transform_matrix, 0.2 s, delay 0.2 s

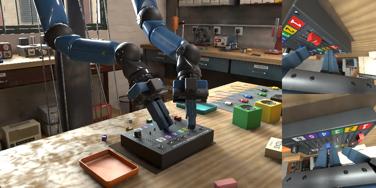R 657 -106 59, 67 5 -74, -6 100 1, 9. L 699 -49 58, 53 -49 -69, 69 73 1, 0. Base. Camera 1139 -572 331, -75 60 -27, 63 78 -1
right matrix: -0.739 -0.061 0.671 0.657 -0.041 0.998 0.045 -0.106 -0.673 0.006 -0.740 0.059; gripper: 0.009
left matrix: -0.501 0.687 0.526 0.699 0.481 0.727 -0.491 -0.049 -0.719 0.007 -0.695 0.058; gripper: 0.000
base: 0.000 0.000 0.000

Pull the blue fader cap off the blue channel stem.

right matrix: -0.738 -0.059 0.672 0.659 -0.042 0.998 0.042 -0.106 -0.673 0.003 -0.739 0.082; gripper: 0.000
left matrix: -0.511 0.688 0.515 0.697 0.487 0.726 -0.486 -0.049 -0.708 0.003 -0.706 0.050
